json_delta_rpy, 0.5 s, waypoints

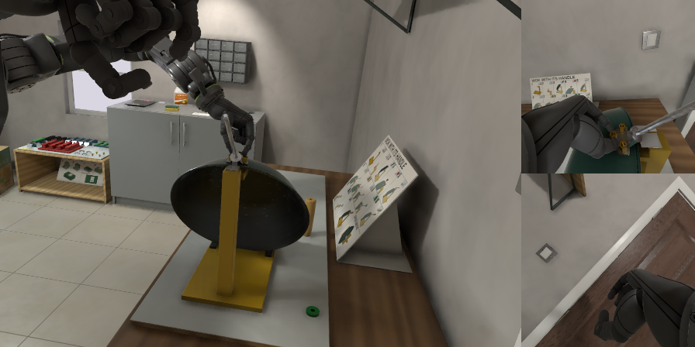R 602 -279 509, 64 0 -77, 77 0 64, 11, tips 14 23 91, 14 56 92, 5 36 62, -8 34 55, -17 33 50. L 565 217 316, 21 -49 -85, -91 -40 0, 3, tips 10 -27 104, 14 -49 105, 5 -37 57, -8 -35 51, -18 -34 46. Base. Camera 701 -532 538, -11 94 -33, 99 15 8

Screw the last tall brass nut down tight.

{"right": {"position": {"x": 0.1, "y": 0.1, "z": 0.0}, "thumb": {"thumb_x": -0.1, "thumb_y": 0.2, "thumb_z": 0.0}, "index": {"index_x": 0.6, "index_y": -0.9, "index_z": 0.0}, "middle": {"middle_x": 0.0, "middle_y": 0.0, "middle_z": 0.1}, "ring": {"ring_x": 0.0, "ring_y": 0.0, "ring_z": -0.5}, "little": {"little_x": -0.4, "little_y": 0.0, "little_z": -0.6}}, "left": {"position": {"x": -1.2, "y": -1.2, "z": -2.1}, "rotation": {"roll": 0.0, "pitch": 0.0, "yaw": -8.0}, "grip": 0.00, "thumb": {"thumb_x": 2.6, "thumb_y": -4.9, "thumb_z": -0.6}, "index": {"index_x": 0.7, "index_y": 5.3, "index_z": -1.4}, "middle": {"middle_x": 0.0, "middle_y": 0.1, "middle_z": 1.6}, "ring": {"ring_x": 0.1, "ring_y": 1.0, "ring_z": 1.8}, "little": {"little_x": 0.7, "little_y": 1.1, "little_z": 1.6}}}
